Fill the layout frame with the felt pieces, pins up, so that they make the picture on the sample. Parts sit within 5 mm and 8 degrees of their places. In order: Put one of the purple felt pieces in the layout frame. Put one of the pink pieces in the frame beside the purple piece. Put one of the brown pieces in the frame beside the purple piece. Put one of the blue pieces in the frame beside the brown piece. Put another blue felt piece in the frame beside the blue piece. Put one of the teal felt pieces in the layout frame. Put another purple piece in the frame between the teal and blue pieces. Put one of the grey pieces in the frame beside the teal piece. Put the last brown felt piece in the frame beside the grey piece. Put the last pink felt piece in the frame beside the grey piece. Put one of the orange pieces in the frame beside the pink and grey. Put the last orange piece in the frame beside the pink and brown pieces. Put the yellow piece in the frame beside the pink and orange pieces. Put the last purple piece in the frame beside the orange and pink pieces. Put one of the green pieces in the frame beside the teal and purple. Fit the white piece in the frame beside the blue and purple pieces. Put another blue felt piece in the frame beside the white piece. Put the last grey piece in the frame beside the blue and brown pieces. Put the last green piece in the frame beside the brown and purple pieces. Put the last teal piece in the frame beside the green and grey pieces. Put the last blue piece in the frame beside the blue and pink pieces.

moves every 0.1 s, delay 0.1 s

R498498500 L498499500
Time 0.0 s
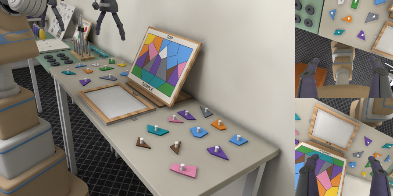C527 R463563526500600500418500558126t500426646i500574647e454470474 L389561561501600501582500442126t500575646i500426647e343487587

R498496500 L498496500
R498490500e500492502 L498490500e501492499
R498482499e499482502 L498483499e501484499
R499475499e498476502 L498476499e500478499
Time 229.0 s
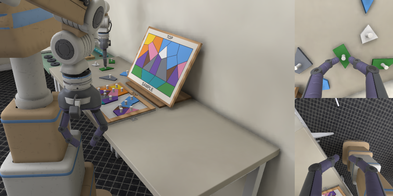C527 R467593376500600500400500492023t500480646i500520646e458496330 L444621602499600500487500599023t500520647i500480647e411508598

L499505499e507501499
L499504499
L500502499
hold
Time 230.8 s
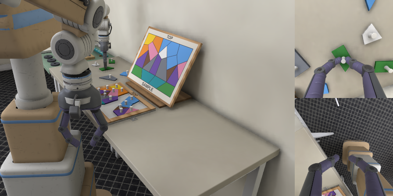C527 R467593376500600500400500492023t500480646i500520646e458497330 L444624602499600500487500599006t500511646i500488647e413509597

hold
L499493499
L499486498
L498478496500501500500
L498476492500503500500
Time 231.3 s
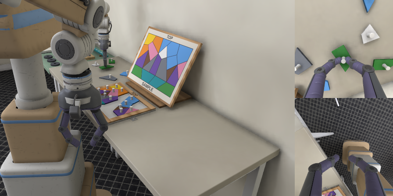C527 R467593376500600500400500492023t500480646i500520646e458497330 L444621601499600500487500599006t500511646i500488647e412508598

L499481480500509500500
L499488468499516500500
L499491462499520500500
L499492461500520500500
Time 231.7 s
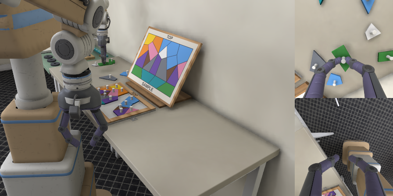C527 R467593376500600500400500492023t500480646i500520646e458497330 L444614592499600500504500600006t500511646i500488647e407505599

L498494461500519500500
L497496460500520500500
L497498461500520500500
L497499462499519501500
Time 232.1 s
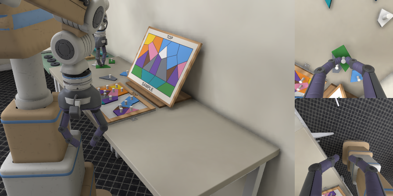C527 R467593376500600500400500492023t500480646i500520646e458497330 L443612575500600501532499595006t500511646i500488647e410505598

L497499462499519501500
L497498463500519500500
L496498463500519500500e528508491
L496498462499520500500
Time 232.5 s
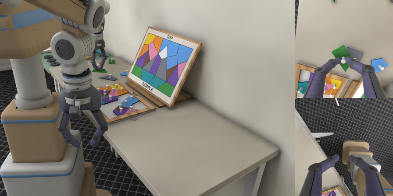C527 R467593376500600500400500492023t500480646i500520646e458497330 L443612559499600501558500582006t500511646i500488647e418509596

L496498461499520500500
L495499460500519500500
L496500460500519500500
L497500460500520500500
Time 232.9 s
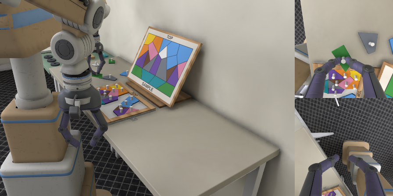C527 R467593376500600500400500492023t500480646i500520646e458497330 L441612542500600501579500562006t500511646i500488647e432514591

L498501461500519500500e543515464
L499502461500519500500
L498501461500519500500
L496500462500519500500
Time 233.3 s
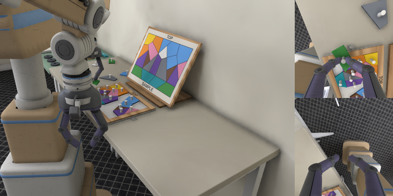C527 R467593375500600500400500492023t500480646i500520646e458497330 L441613526500600501593500537006t500511646i500488647e449521577

L496499468500517500500
L497499474500514500500
L498502482500509500500
L499505489500506500500
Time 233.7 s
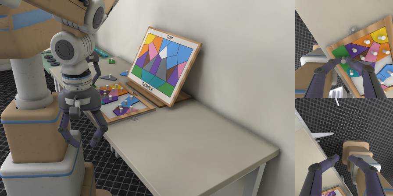C527 R467593375500600500400500492023t500480646i500520646e458497330 L440613513500600501599500514006t500511646i500488647e460526560

L499506495
L498506499500501500500
L498505500
L500503501
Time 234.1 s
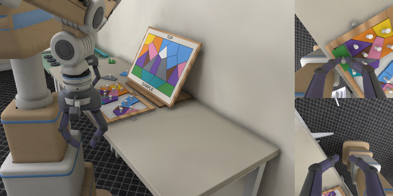C527 R467593375500600500400500492023t500480646i500520646e458497330 L440616510500600501599500511006t500511646i500488647e461528556

L500501501
hold
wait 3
L498500501
hold
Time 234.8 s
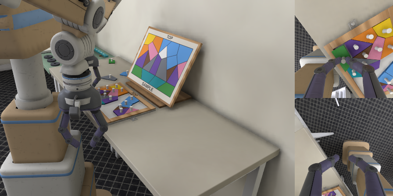C527 R467593375500600500400500492023t500480646i500520646e458497329 L440617511500600501599500511006t500511646i500488647e460529556

hold
hold
L499501501
L499504502
L499505502
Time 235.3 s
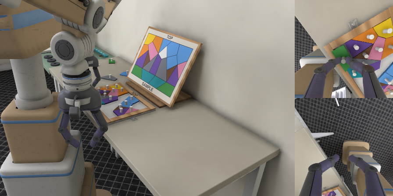C527 R467593375500600500400500492023t500480646i500520646e458497329 L440618511500600501599500511006t500511646i500488647e460529556

L500504501
L500504500
L499503500
L499502501
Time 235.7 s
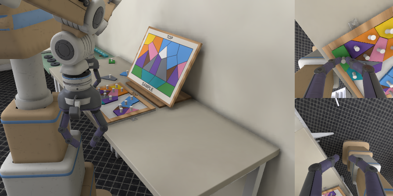C527 R467593375500600500400500492023t500480646i500520646e458497329 L440620511500600501599500511006t500511646i500488647e459531557

hold
hold
L499499500
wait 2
L499501500
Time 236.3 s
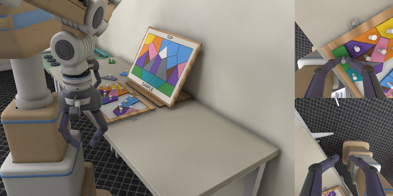C527 R467593375500600500400500492023t500480646i500520646e458497329 L440621511500600501599500511006t500511646i500488647e459531557

L499504500
L499504500
hold
L500500501
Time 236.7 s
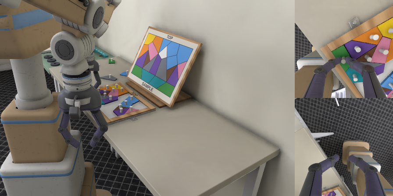C527 R467593375500600500400500492023t500480646i500520646e458497329 L440622511500600501599500511006t500511646i500488647e458532557

L500500501
hold
hold
hold
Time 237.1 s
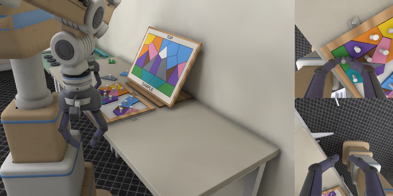C527 R467593375500600500400500492023t500480646i500520646e458497329 L440623511500600501599500511006t500511646i500488647e458532557

hold
Lt500498499i500502499
Lt500501500i500501500
Lt500502500i500498500
Lt500504500i500496500
Lt500509500i500491500
Li500494500
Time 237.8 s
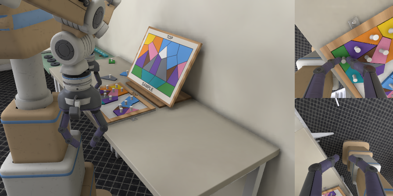C527 R467593375500600500400500492023t500480646i500520646e458497329 L440623511500600501599500511012t500514646i500485647e458532557

Lt500504500
hold
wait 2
L499493501
L498486502
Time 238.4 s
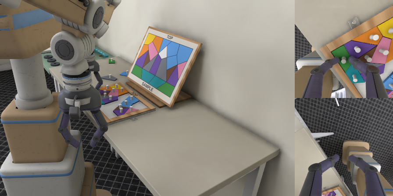C527 R467593375500600500400500492023t500480646i500520646e458497329 L440623511500600501599500511023t500520647i500480647e458532557

L498480505
L497478509500501500500
L497482523500502500500
L496487537500502500500e482480541
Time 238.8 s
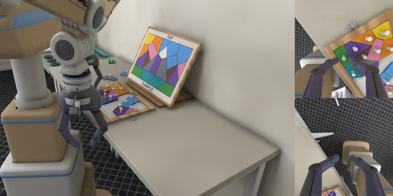C527 R467593375500600500400500492023t500480646i500520646e458497329 L440615513500600501599500510023t500520647i500480647e460528559

L494491547500503500500
L493493552500503500500
L493494553500503500500
L493494554500503500500
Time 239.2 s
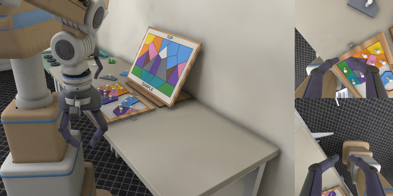C527 R467593375500600500400500492023t500480646i500520646e458497329 L438611531500600501600500506023t500520647i500480647e446519580

L493495554500503500500
L493496553500503500500
L492497552500504500500
L492497552500504499500
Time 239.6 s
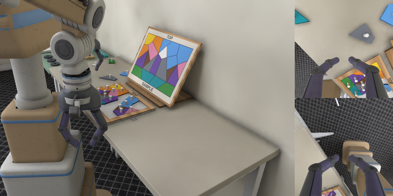C527 R467593376500600500400500492023t500480646i500520646e458497329 L435609554500600501600500502023t500520647i500480647e419509596

L490498553500504499500
L489499554501503500500
L490501555501503500500
L491501555500503500500
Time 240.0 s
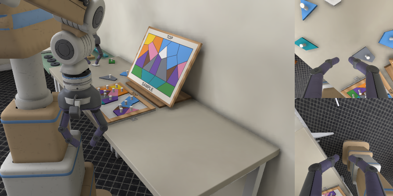C527 R467593376500600500400500492023t500480646i500520646e458497330 L431609576500600501600500497023t500520647i500480647e399502599

L492502554500504500500
L493503552
L493503550501503499500
L494503545501503499500
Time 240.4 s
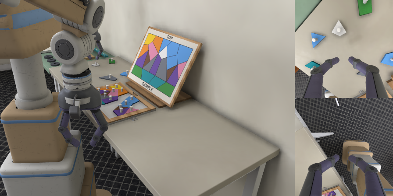C527 R467593376500600500400500492023t500480646i500520646e458497330 L428611602500600500600500492023t500520647i500480647e394500599

L495505536501502500500
L496507526501502500500
L498510514
L499511505
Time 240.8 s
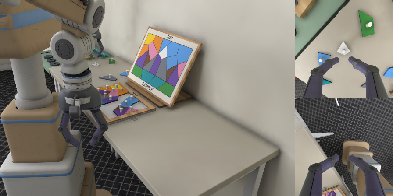C527 R467593376500600500400500492023t500480646i500520646e458497330 L426614616500600500599500489023t500520647i500480647e397501599

L499510500
L499507499
L499505499
L500503499
